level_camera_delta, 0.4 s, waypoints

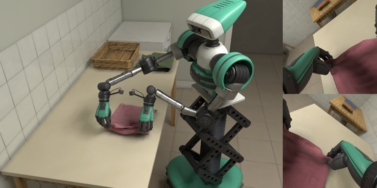R -224 993 1317, 12 99 5, -20 7 -98, 4, tips 15 34 125, 21 52 126, 3 53 125, -13 48 122, -27 49 110. L -30 993 1272, -7 99 8, 22 -6 97, 0, tips 18 -44 122, 26 -60 126, 4 -58 125, -13 -52 122, -27 -54 109. Base. Camera 1046, -2 52 86, 100 4 0

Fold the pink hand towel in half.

R482501510500507500496t506544476i497475487m502487494r500500500l500500500 L478501498500507501500t502468481i494524489m500512494r500500500l500500500 B484480531
